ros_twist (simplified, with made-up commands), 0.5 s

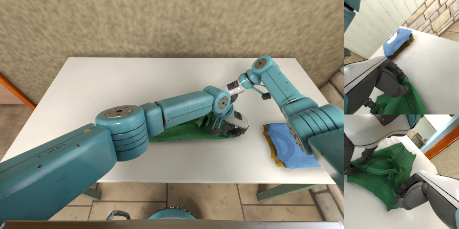R 571 -220 818, 0 0 -100, 1 100 0, 10, tips 15 32 125, 21 57 126, 4 56 126. L 433 -230 817, 0 0 -100, -3 100 0, 17, tips 15 -28 124, 21 -61 125, 4 -58 125. Base. Head 0 54. Camera 136 1 1363, 58 0 -81, 0 -100 0

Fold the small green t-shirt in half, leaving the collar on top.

right_twist: {linear: {x: 0.000, y: 0.002, z: -0.002}, angular: {x: 0.00, y: 0.00, z: 0.00}}
right_gripper: {position: 0.000}
right_thumb: {thumb_x: -0.001, thumb_y: 0.015, thumb_z: -0.001}
right_index: {index_x: 0.000, index_y: -0.017, index_z: -0.003}
right_middle: {middle_x: 0.000, middle_y: -0.019, middle_z: -0.001}
left_twist: {linear: {x: 0.000, y: 0.000, z: 0.000}, angular: {x: 0.00, y: 0.00, z: 0.00}}
left_gripper: {position: 0.000}
left_thumb: {thumb_x: 0.001, thumb_y: 0.000, thumb_z: 0.001}
left_index: {index_x: 0.000, index_y: 0.016, index_z: 0.001}
left_middle: {middle_x: 0.000, middle_y: 0.015, middle_z: 0.000}
cmd_vel: {linear: {x: 0.000, y: 0.000}, angular: {z: 0.000}}
head: {pan: 0.00, tilt: 0.00}
